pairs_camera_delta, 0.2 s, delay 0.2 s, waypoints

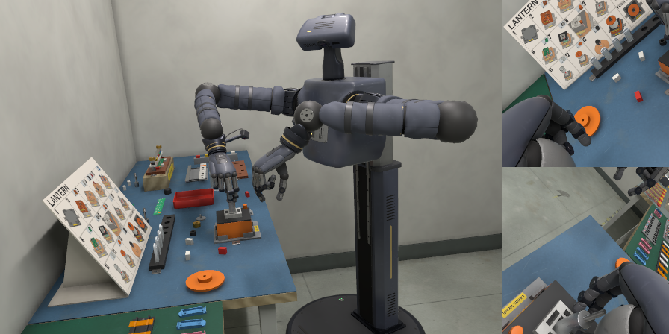R -62 91 1356, 7 96 26, 31 23 -92, 11, tips 15 34 124, 24 62 125, 6 59 124, -10 41 58, -21 40 53. L 50 72 1111, 8 96 26, 100 -8 -3, 15, tips 15 -26 125, 15 -68 125, 6 -43 74, -10 -40 66, -21 -39 60. Base. Camera 555, -9 -96 -26

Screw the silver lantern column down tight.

R: position x=+2 y=+0 z=-1 rotation rx=+2.3 ry=+26.8 rz=+7.2 grip=-11 thumb thumb_x=+2 thumb_y=+15 thumb_z=-5 index index_x=-2 index_y=-9 index_z=-3 middle middle_x=+0 middle_y=-5 middle_z=-3 ring ring_x=+0 ring_y=+0 ring_z=-1 little little_x=+0 little_y=+0 little_z=+0 | L: position x=+0 y=+0 z=-1 grip=-1 thumb thumb_x=+0 thumb_y=+0 thumb_z=+0 index index_x=+0 index_y=+1 index_z=+0 middle middle_x=+0 middle_y=+0 middle_z=+0 ring ring_x=+0 ring_y=-1 ring_z=-1 little little_x=+0 little_y=+0 little_z=+0 | base forward=+0 left=+0 turn_left=+0.0
